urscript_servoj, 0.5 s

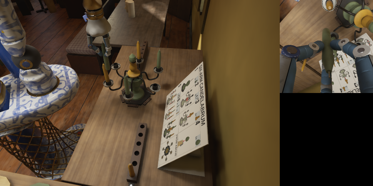R joints 4 -1 -25 107 -1 73 -14, 371 -170 1127, 0 -1 -100, 97 -24 0, 13, tips 0 -13 146, 14 8 146, -12 7 146. Torso joints 538. Base. Camera 265 -824 1551, 25 64 -72, 91 -41 -5
servoj([0.0635, -0.0120, -0.4281, 1.8692, -0.0109, 1.2785, -0.2480])
rq_move(232)
set_thumb([0.000, -0.013, 0.146])
set_index([0.014, 0.008, 0.146])
set_middle([-0.012, 0.007, 0.146])
set_torso([0.538])
set_base([0.000, 0.000, 0.0000])

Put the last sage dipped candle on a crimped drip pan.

servoj([-0.1066, 0.0335, -0.2412, 1.8268, 0.0107, 1.2832, 0.1029])
rq_move(255)
set_thumb([0.000, -0.001, 0.139])
set_index([-0.002, -0.001, 0.138])
set_middle([0.003, -0.002, 0.137])
